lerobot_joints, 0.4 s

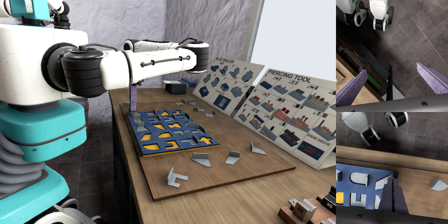R joints 98 31 -92 112 98 -90 121, 389 -88 47, 0 0 -100, 64 77 0, 1. L joints 150 61 -122 122 -57 96 -108, 331 275 182, 0 1 -100, -31 95 0, 128. Torso joints 291. Base. Camera -229 -604 350, 82 44 -36, 50 -86 8
{"right_j1.pos": 98.2, "right_j2.pos": 30.7, "right_j3.pos": -91.6, "right_j4.pos": 112.1, "right_j5.pos": 97.7, "right_j6.pos": -89.7, "right_j7.pos": 121.2, "right_grip.pos": 1, "left_j1.pos": 149.6, "left_j2.pos": 61.4, "left_j3.pos": -122.4, "left_j4.pos": 121.8, "left_j5.pos": -57.1, "left_j6.pos": 95.6, "left_j7.pos": -107.7, "left_grip.pos": 100, "t1.pos": 291.0, "forward.pos": 0.0, "left.pos": 0.0, "turn_left.pos": 0.0}

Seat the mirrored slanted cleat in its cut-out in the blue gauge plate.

{"right_j1.pos": 97.5, "right_j2.pos": 30.7, "right_j3.pos": -92.1, "right_j4.pos": 112.2, "right_j5.pos": 96.7, "right_j6.pos": -89.1, "right_j7.pos": 121.3, "right_grip.pos": 0, "left_j1.pos": 149.6, "left_j2.pos": 61.4, "left_j3.pos": -122.4, "left_j4.pos": 121.8, "left_j5.pos": -57.1, "left_j6.pos": 95.6, "left_j7.pos": -107.7, "left_grip.pos": 100, "t1.pos": 291.0, "forward.pos": 0.0, "left.pos": 0.0, "turn_left.pos": 0.0}
